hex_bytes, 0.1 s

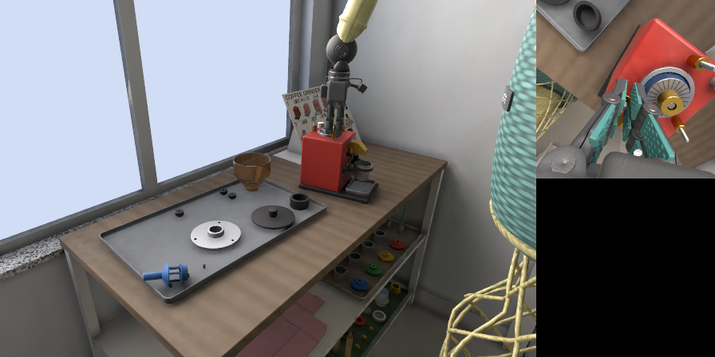R 210 319 1080, 0 100 0, 23 0 97, 8. Base. Camera 1327, 0 42 91, 100 -1 0

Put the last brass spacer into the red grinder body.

7FF7FA821800800800FF9800800800
